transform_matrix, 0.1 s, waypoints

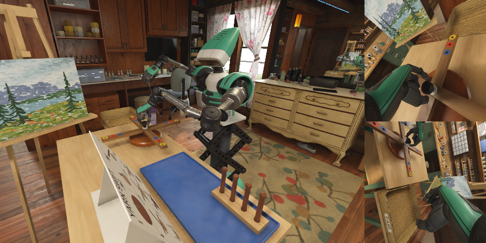R 438 -391 279, 37 -34 -87, 69 72 1, 53, tips 15 13 124, 21 80 126, 4 81 125, -12 81 122, -27 83 109. L 558 25 116, 1 1 -100, -90 44 0, 20, tips 2 -24 125, 26 -72 126, 7 -45 69, -10 -41 62, -22 -41 56. Base. Camera 707 1015 536, -34 -86 -39, -93 37 1
right matrix: -0.622 0.692 0.366 0.438 0.601 0.722 -0.343 -0.391 -0.502 0.007 -0.865 0.279; gripper: 0.053; thumb: 0.015 0.013 0.124; index: 0.021 0.080 0.126; middle: 0.004 0.081 0.125; ring: -0.012 0.081 0.122; little: -0.027 0.083 0.109
left matrix: -0.444 -0.896 0.012 0.558 -0.896 0.444 0.014 0.025 -0.018 -0.004 -1.000 0.116; gripper: 0.020; thumb: 0.002 -0.024 0.125; index: 0.026 -0.072 0.126; middle: 0.007 -0.045 0.069; ring: -0.010 -0.041 0.062; little: -0.022 -0.041 0.056
base: 0.000 0.000 0.000

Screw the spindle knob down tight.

right matrix: -0.627 0.686 0.369 0.439 0.595 0.728 -0.340 -0.390 -0.502 0.006 -0.865 0.278; thumb: 0.015 0.012 0.124; index: 0.021 0.079 0.125; little: -0.027 0.082 0.109
left matrix: -0.444 -0.896 0.009 0.559 -0.896 0.444 0.006 0.025 -0.009 -0.006 -1.000 0.117; gripper: 0.018; thumb: 0.015 -0.027 0.124; index: 0.015 -0.067 0.125; middle: 0.006 -0.045 0.068; little: -0.021 -0.041 0.055
